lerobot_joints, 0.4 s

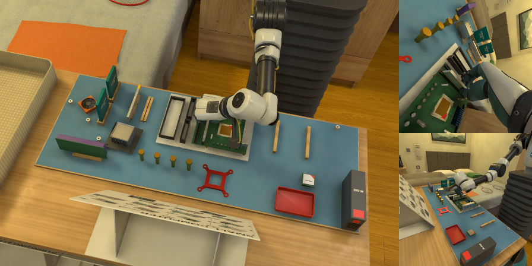R joints 47 -7 34 -41 -104 83, 515 -268 71, -41 -1 -91, 4 -100 -1, 1, tips 16 37 124, 23 54 125, 7 53 124, -10 43 56, -22 42 51. Torso joints 454. Base. Camera 1260 -193 1113, -55 -7 -83, -20 98 5
{"j1.pos": 47.2, "j2.pos": -6.7, "j3.pos": 34.0, "j4.pos": -41.3, "j5.pos": -104.4, "j6.pos": 83.0, "grip.pos": 1, "thumb_x.pos": 15.6, "thumb_y.pos": 37.1, "thumb_z.pos": 124.5, "index_x.pos": 23.3, "index_y.pos": 54.0, "index_z.pos": 125.1, "middle_x.pos": 6.6, "middle_y.pos": 52.6, "middle_z.pos": 123.7, "ring_x.pos": -10.0, "ring_y.pos": 43.1, "ring_z.pos": 56.3, "little_x.pos": -21.6, "little_y.pos": 41.7, "little_z.pos": 51.4, "t1.pos": 454.1, "forward.pos": 0.0, "left.pos": 0.0, "turn_left.pos": 0.0}

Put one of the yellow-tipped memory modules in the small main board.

{"j1.pos": 47.8, "j2.pos": -6.7, "j3.pos": 31.5, "j4.pos": -40.9, "j5.pos": -102.9, "j6.pos": 84.3, "grip.pos": 0, "thumb_x.pos": 18.9, "thumb_y.pos": 64.7, "thumb_z.pos": 112.4, "index_x.pos": 20.9, "index_y.pos": 42.4, "index_z.pos": 120.0, "middle_x.pos": 4.9, "middle_y.pos": 39.6, "middle_z.pos": 116.7, "ring_x.pos": -10.1, "ring_y.pos": 43.5, "ring_z.pos": 56.3, "little_x.pos": -21.6, "little_y.pos": 41.7, "little_z.pos": 50.9, "t1.pos": 454.0, "forward.pos": 0.0, "left.pos": 0.0, "turn_left.pos": 0.0}
